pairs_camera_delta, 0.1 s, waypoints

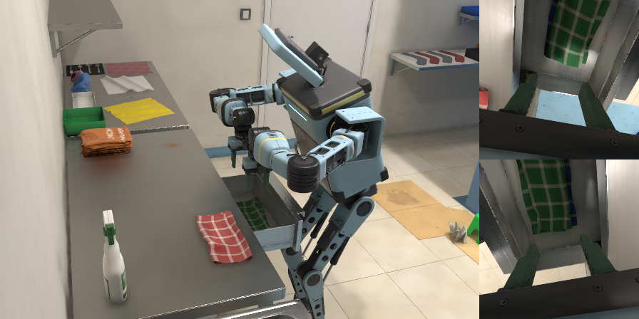R 9 17 1974, -4 89 46, -94 12 -31, 58. L 65 103 1816, -4 89 46, 95 -10 29, 58. Base. Camera 1887, 3 -89 -46

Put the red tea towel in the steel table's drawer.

R: position x=-43 y=+2 z=-49 rotation rx=+0.4 ry=+0.1 rz=-0.2 | L: position x=-44 y=+1 z=-48 rotation rx=+0.3 ry=-0.3 rz=-0.6 | base forward=+0 left=+0 turn_left=+0.0
